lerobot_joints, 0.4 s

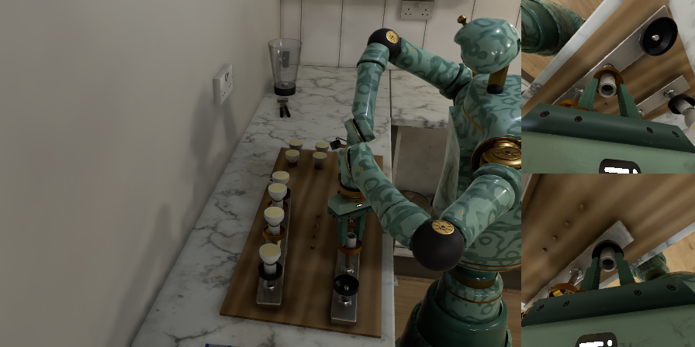R joints 127 -4 -124 102 137 -62 129, 376 39 1015, 0 0 -100, -46 -89 0, 28. L joints 90 64 -80 127 130 -117 -131, 375 270 1045, 0 0 -100, 80 61 0, 36. Torso joints 360. Base. Camera 373 1304 1821, 18 -84 -51, -98 -20 -1
{"right_j1.pos": 126.6, "right_j2.pos": -3.6, "right_j3.pos": -124.1, "right_j4.pos": 101.5, "right_j5.pos": 136.6, "right_j6.pos": -62.0, "right_j7.pos": 129.4, "right_grip.pos": 26, "left_j1.pos": 89.7, "left_j2.pos": 64.2, "left_j3.pos": -80.1, "left_j4.pos": 127.0, "left_j5.pos": 129.8, "left_j6.pos": -117.0, "left_j7.pos": -131.0, "left_grip.pos": 33, "t1.pos": 360.2, "forward.pos": 0.0, "left.pos": 0.0, "turn_left.pos": 0.0}

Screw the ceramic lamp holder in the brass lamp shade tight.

{"right_j1.pos": 117.4, "right_j2.pos": 1.7, "right_j3.pos": -115.0, "right_j4.pos": 101.4, "right_j5.pos": 129.5, "right_j6.pos": -74.6, "right_j7.pos": 89.9, "right_grip.pos": 36, "left_j1.pos": 95.1, "left_j2.pos": 64.6, "left_j3.pos": -86.6, "left_j4.pos": 127.1, "left_j5.pos": 128.5, "left_j6.pos": -112.8, "left_j7.pos": -84.0, "left_grip.pos": 36, "t1.pos": 360.2, "forward.pos": 0.0, "left.pos": 0.0, "turn_left.pos": 0.0}
